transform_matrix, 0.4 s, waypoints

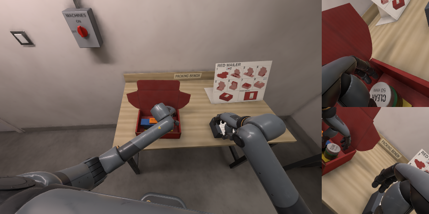R 456 -231 207, 1 -1 -100, 95 30 1, 59, tips 16 9 124, 27 84 125, 6 84 125, -16 84 121. L 563 17 82, 1 1 -100, -95 30 -1, 70, tips 17 -3 124, 27 -89 125, 6 -90 125, -16 -90 121. Base. Head 8 50. Camera 126 11 722, 64 9 -77, 14 -99 0
right matrix: -0.297 0.955 0.012 0.456 0.955 0.297 -0.013 -0.231 -0.016 0.008 -1.000 0.207; gripper: 0.059; thumb: 0.016 0.009 0.124; index: 0.027 0.084 0.125; middle: 0.006 0.084 0.125; ring: -0.016 0.084 0.121
left matrix: -0.297 -0.955 0.008 0.563 -0.955 0.298 0.009 0.017 -0.011 -0.005 -1.000 0.082; gripper: 0.070; thumb: 0.017 -0.003 0.124; index: 0.027 -0.089 0.125; middle: 0.006 -0.090 0.125; ring: -0.016 -0.090 0.121
base: 0.000 0.000 0.000
head: 0.140 0.871

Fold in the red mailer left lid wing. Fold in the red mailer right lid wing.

right matrix: -0.554 0.825 0.113 0.481 0.825 0.562 -0.056 -0.225 -0.110 0.062 -0.992 0.213; gripper: 0.041; thumb: 0.017 0.016 0.124; index: 0.027 0.075 0.125; middle: 0.006 0.075 0.125; ring: -0.016 0.075 0.121
left matrix: -0.274 -0.962 0.010 0.557 -0.962 0.274 0.008 0.062 -0.010 -0.008 -1.000 0.127; gripper: 0.039; thumb: 0.017 -0.021 0.124; index: 0.027 -0.076 0.125; middle: 0.006 -0.075 0.125; ring: -0.016 -0.076 0.121
